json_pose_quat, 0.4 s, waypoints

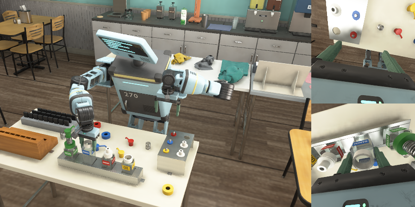R 627 -78 146, -4 -5 -100, 1 -100 5, 56. L 323 249 252, 0 0 -100, -1 -100 0, 110. Base. Camera 1616 575 1049, -83 -25 -49, -30 95 3
{"right": {"position": [0.627, -0.078, 0.146], "rotation": [0.027, 0.999, 0.005, -0.022], "gripper": 0.056}, "left": {"position": [0.323, 0.249, 0.252], "rotation": [0.001, 1.000, -0.004, -0.002], "gripper": 0.110}, "base": [0.000, 0.000, 0.000]}

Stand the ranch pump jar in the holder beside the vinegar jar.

{"right": {"position": [0.629, -0.075, 0.140], "rotation": [0.025, 0.999, 0.004, -0.021], "gripper": 0.053}, "left": {"rotation": [0.000, 1.000, 0.000, 0.000]}}
